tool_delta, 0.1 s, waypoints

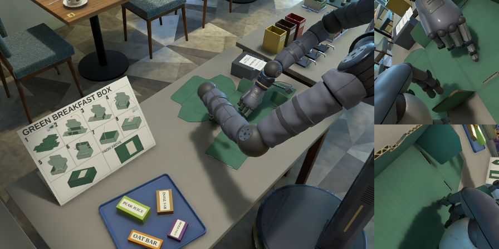R 259 1060 1080, -22 96 16, -57 1 -82, 74, tips 15 -13 123, 15 108 123, 6 44 75, -9 40 66, -21 39 60. L 116 997 1023, -15 98 10, -58 0 -82, 38, tips 15 -19 125, 24 -71 126, 6 -73 126, -10 -40 66, -21 -39 60. Base. Camera 1071, 0 72 69, 100 0 0

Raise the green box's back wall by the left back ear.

R508497518499502500485t509519505i504503499m500500500r500500499l500500499 L499500509500501500484t500493500i500510500m500510500r500500500l501500500 B500500500
